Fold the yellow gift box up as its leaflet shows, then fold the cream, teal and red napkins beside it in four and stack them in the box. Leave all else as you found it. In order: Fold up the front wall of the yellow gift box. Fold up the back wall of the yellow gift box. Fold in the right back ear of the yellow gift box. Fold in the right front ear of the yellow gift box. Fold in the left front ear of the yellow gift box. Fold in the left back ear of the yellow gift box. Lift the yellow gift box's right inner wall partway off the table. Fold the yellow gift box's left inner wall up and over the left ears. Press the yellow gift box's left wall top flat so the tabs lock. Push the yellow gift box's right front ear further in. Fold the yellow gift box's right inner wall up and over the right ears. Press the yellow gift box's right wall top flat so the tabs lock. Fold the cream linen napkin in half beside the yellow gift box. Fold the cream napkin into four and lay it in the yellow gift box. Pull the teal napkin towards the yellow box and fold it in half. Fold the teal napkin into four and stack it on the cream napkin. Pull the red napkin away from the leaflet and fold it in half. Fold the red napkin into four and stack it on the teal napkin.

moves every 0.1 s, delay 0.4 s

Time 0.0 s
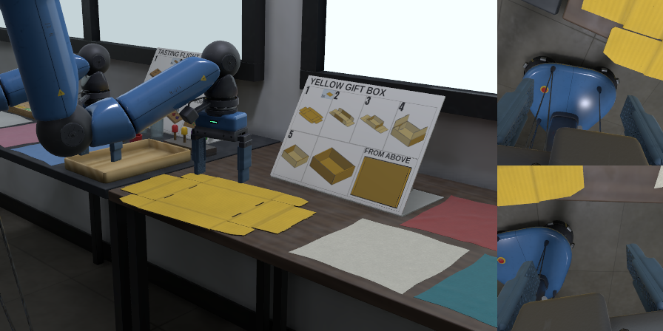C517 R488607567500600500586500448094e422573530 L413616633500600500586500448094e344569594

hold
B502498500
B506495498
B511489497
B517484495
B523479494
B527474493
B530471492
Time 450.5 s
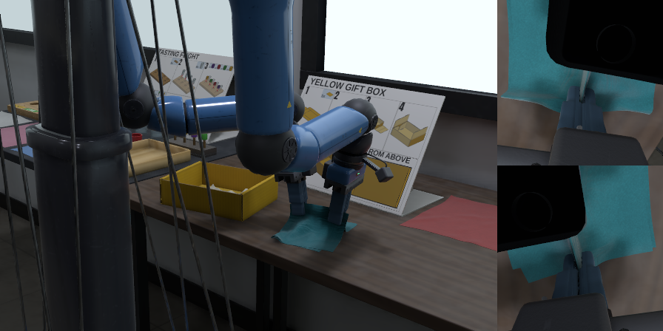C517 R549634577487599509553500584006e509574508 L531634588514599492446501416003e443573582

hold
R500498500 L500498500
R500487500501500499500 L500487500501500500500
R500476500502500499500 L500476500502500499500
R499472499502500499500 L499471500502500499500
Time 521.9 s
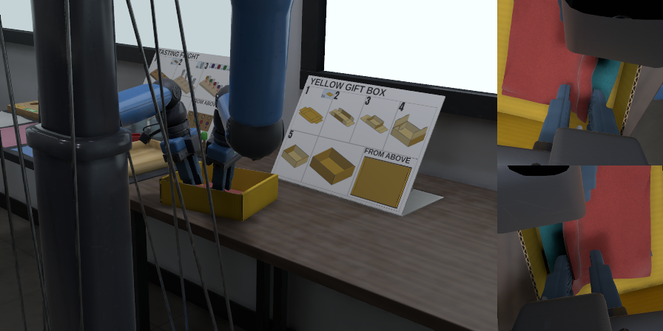C517 R486632618487596523549485586022e504572525 L470632627527596501451515414022e416571557

R499479499499500500504 L499479499499501500504
R501474502502500499500 L501474502501501499500
R503470505503500498512 L503470505503500498512
R505467509504500498500 L505467510505500498500
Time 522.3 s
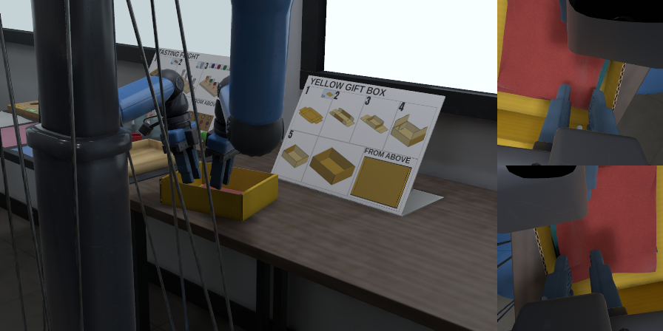C517 R485627616484597517549493587022e504572527 L469627625523597494451507413022e417571558

R506469512505500498500 L507469512505500497500
R504481509504500498500 L505481508503500498500
hold
hold
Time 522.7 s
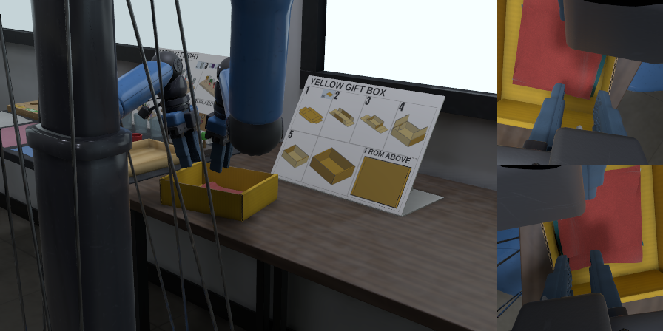C517 R485618616485597518549492587022e504572528 L469618625524597495450508414033e417571559

hold
hold
hold
R508492495500500499506 L495492505501500500506
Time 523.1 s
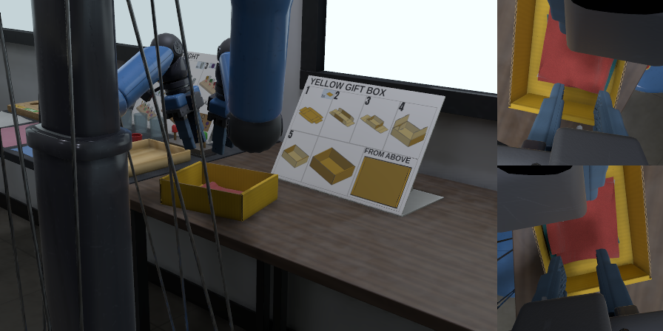C517 R487607620487596523549485586034e504571530 L471607629527596500451514414034e418572561

R516483489501500497513 L491484510502500499513
R520482486502500497500 L489482512503500499500
R521484485502500497515 L487485511502500499514
R522486485502501497500 L485486512502500499500
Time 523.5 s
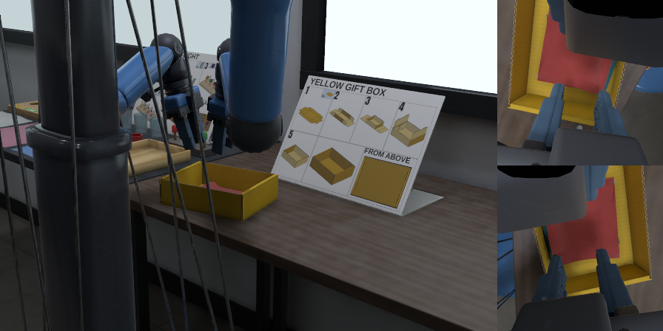C517 R488607620488596523549485586034e504571530 L471607629527596500451514414034e418572561

R522488485502501497507 L484488513503499499507
R522489485502500497500 L484489514503499499500
R523490485502500497506 L483490513502500499506
R524492485502500497500 L483491513502500500500
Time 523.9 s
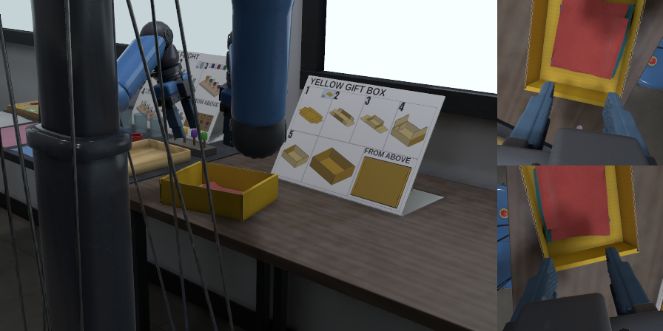C517 R495600614491596526548481586054e506572525 L466601634529596504451518415054e421573562

R524492484502501497507 L483492514503500500507
R524493484502501496500 L482493514503500499500
R524493484502500496507 L482493513502500499506
R524494484502500497500 L482495514503500499500
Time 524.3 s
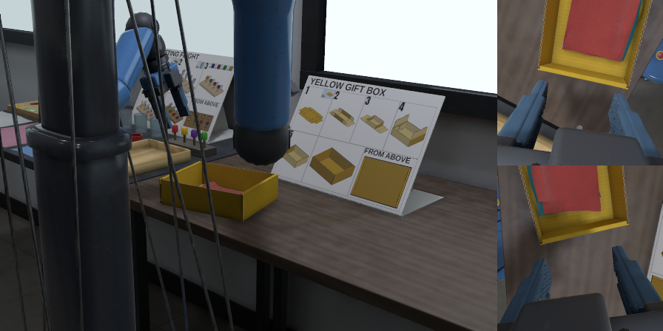C517 R507594607496595530548476584067e507574519 L458595641531595508452522415067e425573565

R522495486501501497500 L484497513503500499500
R514497492 L490498508
hold
R500500500500500500500
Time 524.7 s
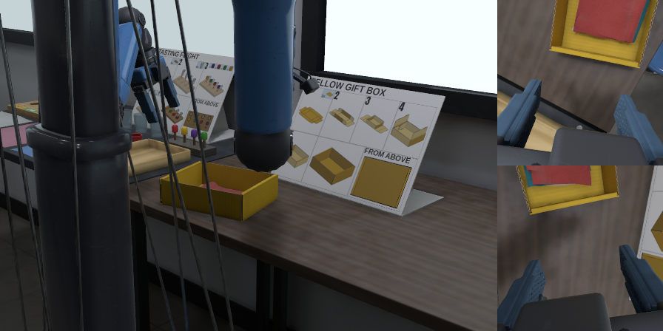C517 R517591599501594533547470583081e508574512 L450592647532594511452526416080e428574569

hold
hold
hold
hold
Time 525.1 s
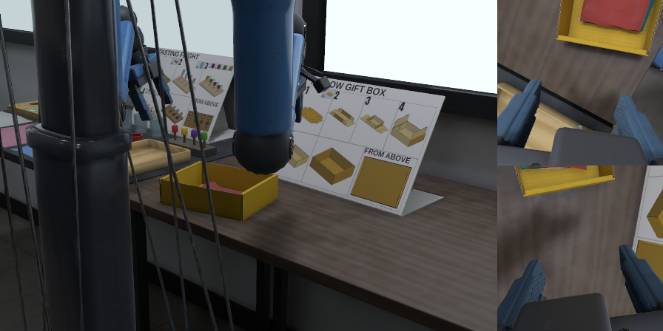C517 R522590596503594534547469583081e508574509 L447591650533594513453528417080e428574572

hold
hold
hold
hold
